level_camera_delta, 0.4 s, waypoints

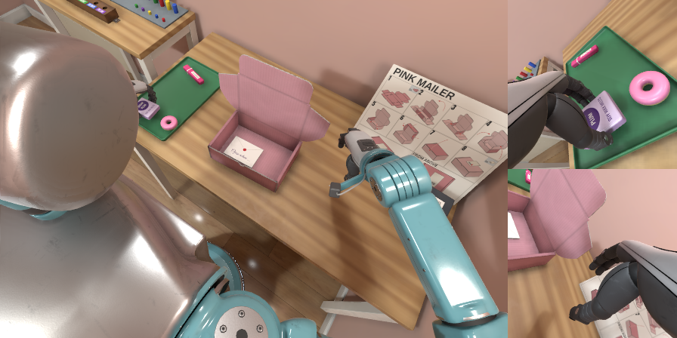R 232 534 296, 9 98 16, 0 -16 99, 71, tips 15 4 124, 21 89 125, 4 90 125. L -359 709 594, -1 100 0, -46 0 -89, 58, tips 15 -12 125, 21 -84 126, 4 -85 126. Base. Camera 1553, 2 89 45, 100 -2 0

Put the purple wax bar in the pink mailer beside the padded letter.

R500500500500500500501t500500500i500500500m500500500 L500478500500500500485t500490499i500507500m500504500 B500500500
